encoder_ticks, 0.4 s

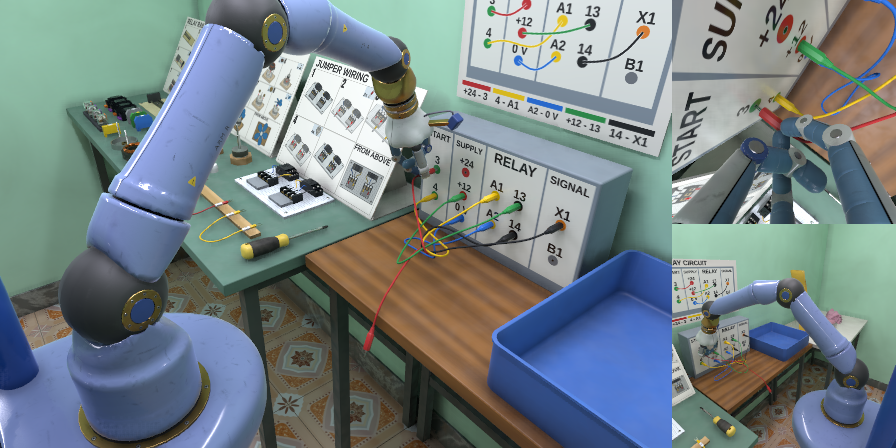R joints -12 38 2 76 -10 45 -159, 687 123 144, 39 -1 -92, -92 3 -39, 12, tips 0 27 101, 7 1 143, -7 1 143. Torso joints 468. Base. Camera -34 -523 582, 53 68 -50, 78 -62 -2
1907,2477,2066,2913,1937,2556,241,12,0,27,101,7,1,143,-7,1,143,468,0,0,2048

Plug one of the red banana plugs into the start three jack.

1911,2490,2068,2886,1937,2567,237,15,0,28,101,-10,-3,132,9,-3,134,468,0,0,2048
